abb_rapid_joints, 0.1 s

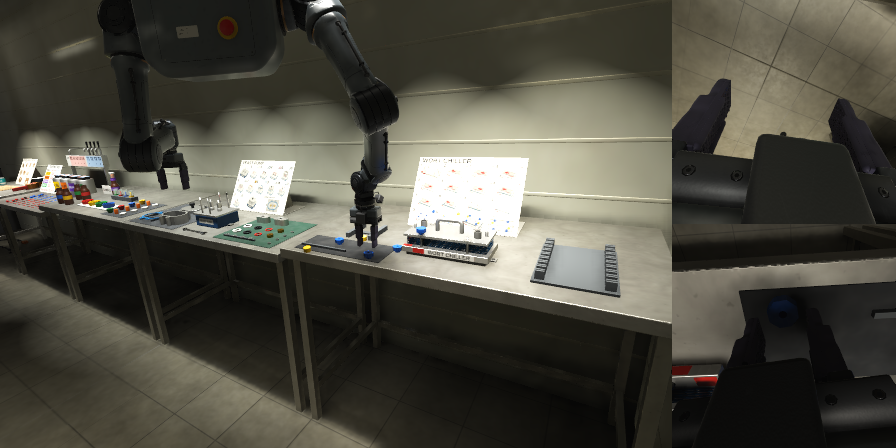R joints -38 23 2 96 -32 -52 -117, 144 -353 60, 0 0 -100, 41 91 0, 41. L joints -12 2 13 114 19 -104 -48, 342 361 260, 0 0 -100, -29 -96 0, 94. Torso joints 761. Base. Camera -1034 -328 505, 95 6 -30, 4 -100 -8
T_ROB_R: MoveAbsJ [-38.3,23.0,2.3,96.2,-32.2,-51.8,-116.7], vmax, fine, tool0;
T_ROB_R: g_MoveTo 40.8;
T_ROB_L: MoveAbsJ [-12.0,2.0,12.7,114.3,19.1,-103.8,-47.8], vmax, fine, tool0;
T_ROB_L: g_MoveTo 94.0;
Set_torso [761.3];
Set_base [0.0,0.0,0.0];

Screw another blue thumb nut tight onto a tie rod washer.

T_ROB_R: MoveAbsJ [-38.0,22.9,2.4,95.7,-32.1,-51.7,-116.6], vmax, fine, tool0;
Set_base [-0.1,-0.2,0.0];
